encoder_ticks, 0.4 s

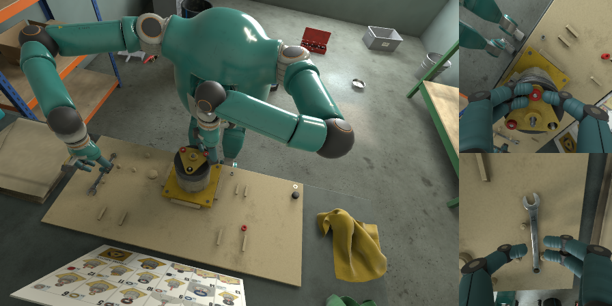R joints 78 80 -62 111 -92 82 -41, 460 -302 54, 0 1 -100, 1 -100 -1, 22, tips 0 -20 130, 12 19 131, -12 19 131. L joints 107 48 -66 121 -81 94 133, 365 44 164, 0 0 -100, 81 59 0, 15, tips 0 18 130, 12 -11 130, -12 -17 131. Torso joints 429. Base. Camera 774 139 766, -59 -4 -81, -23 97 12
2938,2963,1346,3312,1001,2981,1581,22,0,-20,130,12,19,131,-12,19,131,3269,2593,1296,3421,1125,3123,3562,15,0,18,130,12,-11,130,-12,-17,131,429,0,0,2048

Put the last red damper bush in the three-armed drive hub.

2938,2963,1346,3312,1001,2981,1581,23,0,-21,130,12,19,131,-12,19,131,3276,2598,1304,3416,1136,3131,3544,23,0,21,130,12,-19,130,-12,-20,131,429,0,0,2048
